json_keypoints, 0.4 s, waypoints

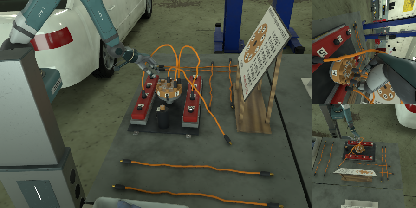R 310 -486 1050, -20 -63 -75, 93 -36 4, 16, tips 15 25 124, 15 69 125, 6 43 74. Base. Camera -894 -568 1660, 84 7 -55, 3 -100 -7
{"arm": {"points": [334.4, -410.7, 1140.2, 292.9, -479.6, 1049.3, 326.7, -492.5, 1050.9], "thumb": [15.5, 24.9, 123.9], "index": [15.4, 68.9, 125.2], "middle": [6.2, 43.5, 73.9]}, "base": [0.0, 0.0, 0.000]}

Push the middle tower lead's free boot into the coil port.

{"arm": {"points": [271.4, -399.3, 1187.8, 226.7, -461.8, 1093.8, 258.1, -479.8, 1098.0], "thumb": [15.2, 25.2, 124.0], "index": [15.4, 68.5, 125.2], "middle": [6.4, 43.8, 73.4]}}
